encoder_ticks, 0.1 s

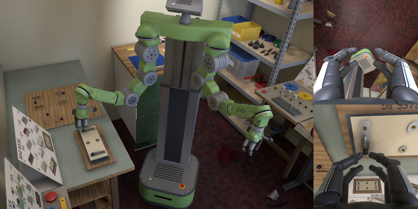R joints 44 -1 35 88 122 144 38, 395 -511 905, 11 -14 -98, 77 64 0, 12, tips 18 -13 147, 18 15 147, -18 16 146, -18 -14 147. L joints 48 -27 80 64 111 159 -150, 325 471 945, 0 0 -100, 85 -52 0, 40, tips 18 28 147, 18 -28 146, -18 -28 146, -18 28 146. Torso joints 727. Base. Camera 1499 196 2031, -78 -17 -60, -25 97 4
2553,2035,2444,3045,3433,3690,2481,12,18,-13,147,18,15,147,-18,16,146,-18,-14,147,2599,1736,2957,2781,3305,3858,346,40,18,28,147,18,-28,146,-18,-28,146,-18,28,146,727,0,0,2048

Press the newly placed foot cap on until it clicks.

2553,2035,2444,3044,3432,3690,2480,2,18,-7,147,18,10,147,-18,12,146,-18,-9,147,2599,1736,2957,2781,3305,3858,346,40,18,28,147,18,-28,146,-18,-28,146,-18,28,146,727,0,0,2048
